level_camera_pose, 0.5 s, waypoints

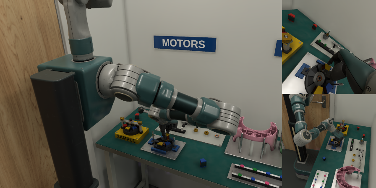R 87 685 1013, 1 100 3, 53 -3 85, 7, tips 16 31 124, 17 61 125, 6 45 63, -10 43 56, -22 41 51. Base. Camera 737, -3 41 91, 100 7 0
R522671503501600503553497585007t500500500i500500500m500500500r500500500l500500500 B500500500

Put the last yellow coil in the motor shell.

R522674503501600503553497585000t502516495i502484494l501499501
